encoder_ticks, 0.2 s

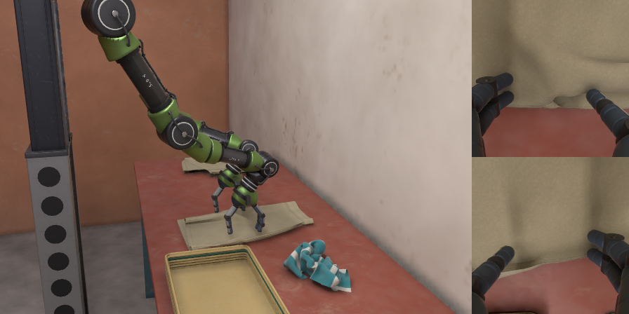R joints -13 23 48 9 -109 12, 489 -107 841, 0 1 -100, 100 2 0, 84, tips 0 -51 146, 12 50 147, -12 50 147. L joints -16 24 47 11 -109 17, 486 87 842, 0 0 -100, -100 -2 0, 84, tips 0 51 146, 12 -50 147, -12 -50 147. Torso joints 805. Base. Camera 63 -1580 1539, 25 93 -28, 97 -26 0
1895,2307,2591,2146,803,2187,84,0,-51,146,12,50,147,-12,50,147,1871,2316,2578,2177,812,2240,84,0,51,146,12,-50,147,-12,-50,147,805,0,0,2048

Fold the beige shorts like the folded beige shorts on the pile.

1894,2322,2546,2144,834,2182,84,0,-51,146,12,50,147,-12,50,147,1868,2333,2526,2176,846,2235,84,0,51,146,12,-50,147,-12,-50,147,805,0,0,2048
